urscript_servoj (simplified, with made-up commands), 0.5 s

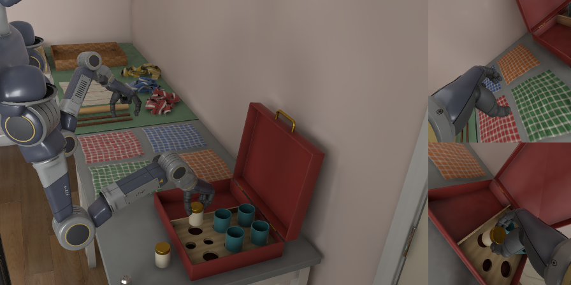R joints 27 17 -35 92 19 -69 -13, 521 -144 125, 0 0 -100, 92 39 0, 40, tips 15 18 124, 24 73 125, 7 73 125, -10 43 56, -22 42 51. L joints 13 18 22 122 15 -107 -27, 406 328 263, 0 0 -100, -100 0 0, 69, tips 14 -5 124, 24 -88 126, 7 -89 125, -10 -40 66, -21 -39 60. Torso joints 684. Base. Camera 95 -1173 952, 37 80 -47, 92 -39 5
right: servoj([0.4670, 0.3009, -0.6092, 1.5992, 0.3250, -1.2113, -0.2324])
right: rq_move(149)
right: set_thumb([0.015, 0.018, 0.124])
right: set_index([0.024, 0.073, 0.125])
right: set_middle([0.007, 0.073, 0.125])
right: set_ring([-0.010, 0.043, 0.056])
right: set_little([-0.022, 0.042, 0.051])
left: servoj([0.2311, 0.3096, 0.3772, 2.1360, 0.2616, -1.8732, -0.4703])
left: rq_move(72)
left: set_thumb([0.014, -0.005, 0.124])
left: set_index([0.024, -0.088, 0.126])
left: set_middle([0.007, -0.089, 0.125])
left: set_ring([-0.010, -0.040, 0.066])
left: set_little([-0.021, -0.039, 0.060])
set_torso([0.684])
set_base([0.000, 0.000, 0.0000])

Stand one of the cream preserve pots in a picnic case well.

right: servoj([0.4699, 0.2819, -0.6086, 1.5790, 0.3196, -1.1740, -0.2483])
right: rq_move(188)
right: set_thumb([0.015, 0.028, 0.123])
right: set_index([0.023, 0.068, 0.124])
right: set_middle([0.006, 0.067, 0.123])
right: set_little([-0.021, 0.042, 0.051])
left: set_little([-0.021, -0.039, 0.059])
